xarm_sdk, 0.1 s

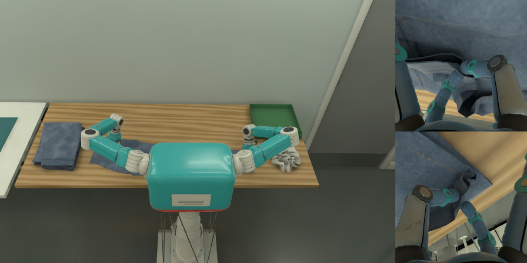R 305 -370 42, -43 0 -90, -90 0 43, 8, tips 0 -13 119, 93 0 112, 0 9 118, -92 0 112. L 432 493 33, -17 19 -97, 66 -71 -25, 0, tips 0 8 117, 93 0 111, 0 -4 115, -94 0 111. Base. Camera -1010 53 1643, 70 -5 -71, -3 -100 4
right.set_servo_cartesian([304.6, -369.6, 42.0, 154.6, -0.2, -90.1])
right.set_gripper_position(55)
right.move_thumb(0.0, -12.9, 119.3)
right.move_index(92.7, 0.0, 111.7)
right.move_middle(0.0, 8.6, 118.1)
right.move_ring(-91.8, 0.0, 112.4)
left.set_servo_cartesian([432.4, 492.6, 33.2, -165.3, 0.0, 43.1])
left.set_gripper_position(0)
left.move_thumb(0.0, 8.2, 117.0)
left.move_index(93.4, 0.0, 111.0)
left.move_middle(0.0, -4.5, 115.0)
left.move_ring(-93.5, 0.0, 110.8)
base.move(0.0, 0.0, 0.0)

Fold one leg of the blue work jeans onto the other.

right.set_servo_cartesian([304.7, -370.3, 43.7, 154.6, -0.2, -90.1])
right.set_gripper_position(104)
right.move_thumb(0.0, -15.8, 123.6)
right.move_index(96.5, 0.0, 108.2)
right.move_middle(0.0, 13.1, 123.1)
right.move_ring(-96.2, 0.0, 108.0)
left.set_servo_cartesian([431.9, 492.3, 32.5, -167.4, -0.2, 43.1])
left.move_thumb(0.0, -10.7, 102.9)
left.move_index(87.5, 0.0, 115.9)
left.move_middle(0.0, 20.6, 92.7)
left.move_ring(-88.7, 0.0, 114.6)
base.move(0.2, 0.0, 0.0)
